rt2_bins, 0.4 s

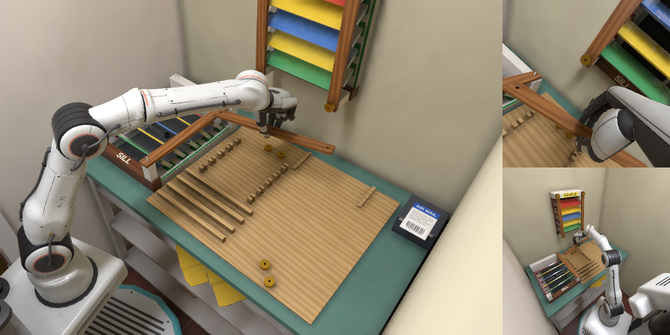R 682 -353 180, 10 -3 -99, 99 -8 10, 28, tips 21 42 176, 33 92 178, 9 91 177, -14 61 80, -31 60 72. Base. Camera -261 -710 1034, 64 28 -72, 42 -91 2

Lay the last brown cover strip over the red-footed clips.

0 92 178 170 128 132 169 231 128 128 128 128 128 128 128 128 128 128 128 128 128 128 128 128 128 128
